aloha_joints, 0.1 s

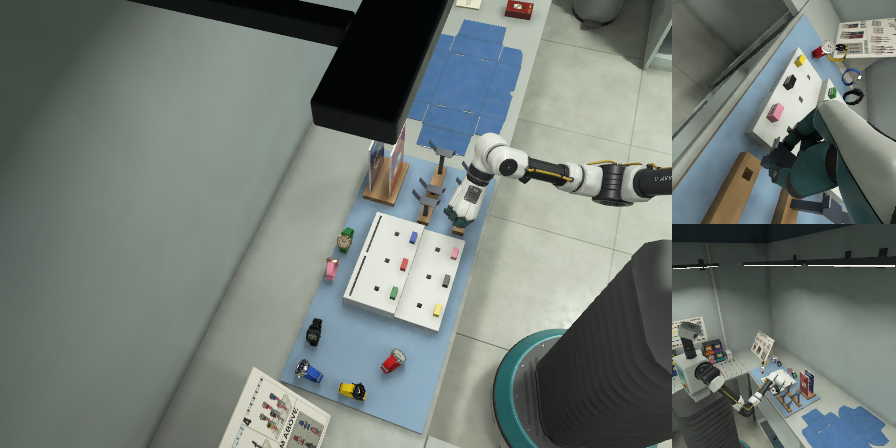R joints 17 27 97 58 -88 -69, 488 -296 83, 22 -7 -97, 28 96 -1, 2, tips 15 33 124, 16 56 125, 6 44 68, -10 40 60, -21 40 54. Torso joints 450. Base. Camera 676 464 1397, 10 -49 -87, -99 -7 -7
[0.298, 0.478, 1.695, 1.019, -1.535, -1.204, 0.02, 0.015, 0.033, 0.124, 0.016, 0.056, 0.125, 0.006, 0.044, 0.068, -0.010, 0.040, 0.060, -0.021, 0.040, 0.054, 0.450, 0.000, 0.000, 0.000]

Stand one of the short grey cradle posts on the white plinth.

[0.398, 0.318, 1.652, 0.851, -1.632, -1.173, 0.00, 0.016, 0.042, 0.122, 0.017, 0.046, 0.122, 0.006, 0.044, 0.066, -0.010, 0.041, 0.058, -0.021, 0.041, 0.052, 0.450, 0.000, 0.000, 0.000]
